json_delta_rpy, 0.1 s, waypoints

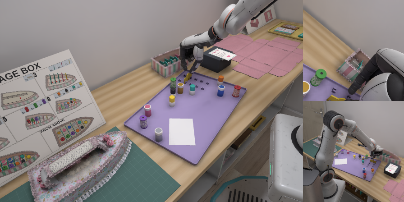R 548 -281 72, 9 -3 -100, 95 -31 10, 2, tips 21 49 177, 22 84 178, 8 62 105, -14 57 94, -31 56 84. Base. Camera 327 534 570, 36 -68 -64, -90 -42 -5

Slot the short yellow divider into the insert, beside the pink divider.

{"arm": {"position": {"x": 0.4, "y": 1.0, "z": -9.4}, "grip": 0.02, "thumb": {"thumb_x": 0.0, "thumb_y": -0.2, "thumb_z": 0.0}, "index": {"index_x": -0.3, "index_y": 0.2, "index_z": 0.0}, "middle": {"middle_x": -0.1, "middle_y": 0.0, "middle_z": -0.5}, "ring": {"ring_x": 0.0, "ring_y": 0.1, "ring_z": 0.2}, "little": {"little_x": 0.8, "little_y": 0.0, "little_z": 0.0}}, "base": {"forward": 0.5, "left": -0.1, "turn_left": 0.0}}
